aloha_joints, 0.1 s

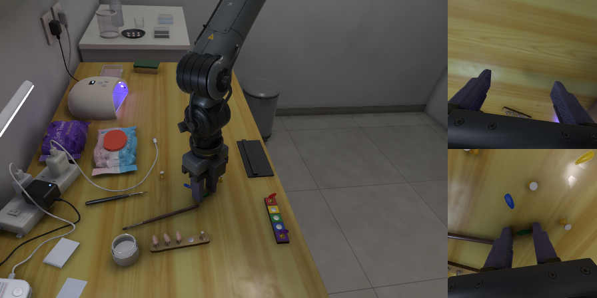R joints 73 37 -122 82 -46 -8 7, 445 -278 16, 0 0 -100, -78 -62 0, 33. L joints -1 3 -14 107 3 -98 12, 434 167 116, 12 0 -99, 0 100 0, 94. Torso joints 497. Base. Camera 512 207 540, -16 -76 -63, -99 16 7
[-0.021, 0.046, -0.250, 1.861, 0.048, -1.715, 0.206, 1.00, 1.271, 0.651, -2.127, 1.437, -0.810, -0.147, 0.128, 0.35, 0.497, 0.000, 0.000, 0.000]

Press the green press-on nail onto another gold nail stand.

[-0.021, 0.045, -0.249, 1.861, 0.048, -1.715, 0.205, 1.00, 1.260, 0.644, -2.128, 1.421, -0.802, -0.145, 0.123, 0.35, 0.497, 0.000, 0.000, 0.000]
